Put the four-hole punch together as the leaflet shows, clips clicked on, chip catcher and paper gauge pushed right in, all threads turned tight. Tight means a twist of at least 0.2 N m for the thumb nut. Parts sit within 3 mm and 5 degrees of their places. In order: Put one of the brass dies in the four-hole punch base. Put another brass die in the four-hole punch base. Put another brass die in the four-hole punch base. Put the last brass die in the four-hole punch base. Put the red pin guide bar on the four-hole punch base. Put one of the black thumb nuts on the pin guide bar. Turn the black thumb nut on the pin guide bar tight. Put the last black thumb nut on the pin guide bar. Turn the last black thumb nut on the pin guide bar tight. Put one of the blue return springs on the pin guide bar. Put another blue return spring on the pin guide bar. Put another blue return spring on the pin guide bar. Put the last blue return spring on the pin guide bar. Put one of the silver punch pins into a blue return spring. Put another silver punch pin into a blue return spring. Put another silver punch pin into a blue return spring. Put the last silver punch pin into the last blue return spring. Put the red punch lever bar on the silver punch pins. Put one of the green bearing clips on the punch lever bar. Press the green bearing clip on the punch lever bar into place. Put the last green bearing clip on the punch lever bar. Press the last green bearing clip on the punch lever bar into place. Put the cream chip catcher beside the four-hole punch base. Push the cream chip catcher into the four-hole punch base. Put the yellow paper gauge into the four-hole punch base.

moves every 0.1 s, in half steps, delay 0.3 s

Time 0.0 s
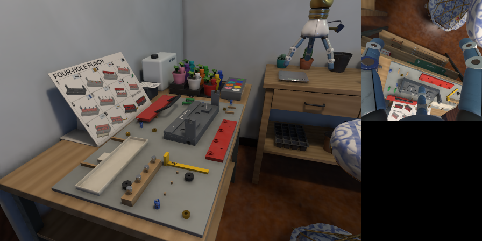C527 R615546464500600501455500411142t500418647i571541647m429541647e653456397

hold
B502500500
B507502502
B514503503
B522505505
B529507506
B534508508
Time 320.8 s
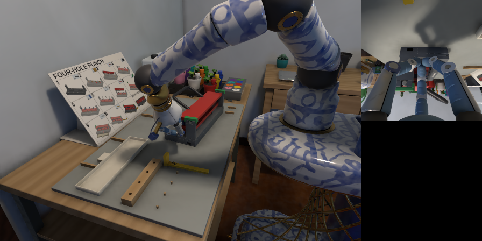C527 R491593418524586545443475578003t500490646i508505647m492505647e542497365

hold
R498512499500498500500
R496526495
R496530495500498500500
R500526500
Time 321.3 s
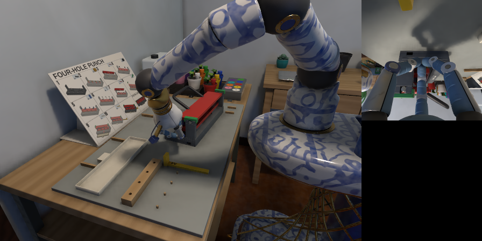C527 R491595418523586544443475578003t500490646i508505647m492505647e541498365

R504518505
R506510510
R507504513
R507500516
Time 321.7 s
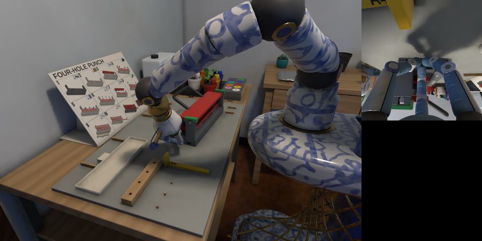C527 R490600418523586545442475578003t500490646i508505647m492505647e539501365

R509500517
R510500519
R511500522m497502502
R511502525t500501500m494503503
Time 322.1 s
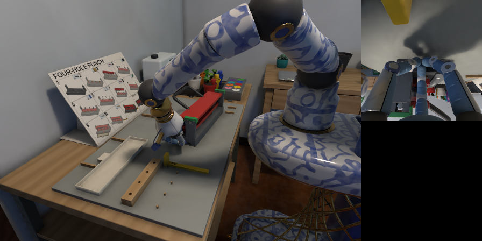C527 R491602420523586545442475578002t500490646i508505647m493504646e539501365

R511502525m491505505
R513504526
R514504528m486508509
R516504532i495499498m484509510
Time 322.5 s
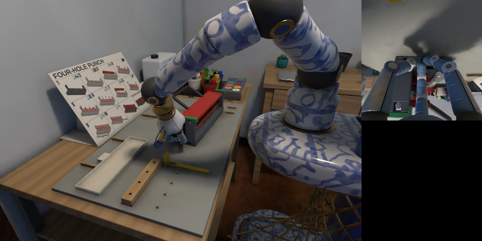C527 R493601422523587545442475577001t500488647i511506648m501499641e539500366

R519504536t500505498m482511511
R518504533t500506498i494499497m480512512
R514504528t500507498i493499497m478514513
R512504523t500507497i492498496m476515513
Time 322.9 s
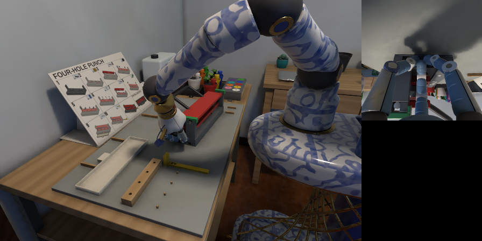C527 R493601424522587544442475578005t500486648i512505648m504497639e539499367

Rt500508497m474516514
Rt500509496i491498496m471518514
R512506523i490498496m469519515
R516506529t500510496m467520515
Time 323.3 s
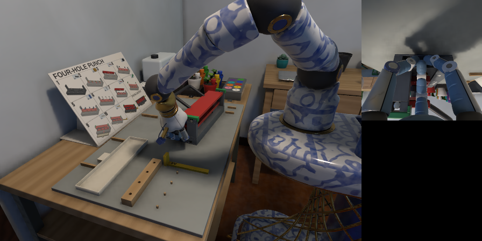C527 R494601426522587544442475578005t500487648i512506648m504497639e539498368

R519504536t500511495i489497495m465521515
R520504539i488497495m463523515
R517506535i488496494m461523515
Rt500504498m458524515
Rt500502499i487495493m456525515
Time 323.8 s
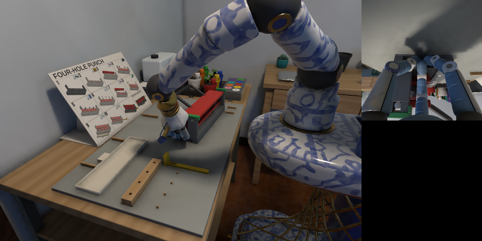C527 R495601428522587544442475578003t500488648i512507648m504498639e539498368

Ri486495493m454526515
R512504523i486495493m453527515
R512504520i486494493
R502502504i485494492
R494496485
R493468484i495496496m455527512
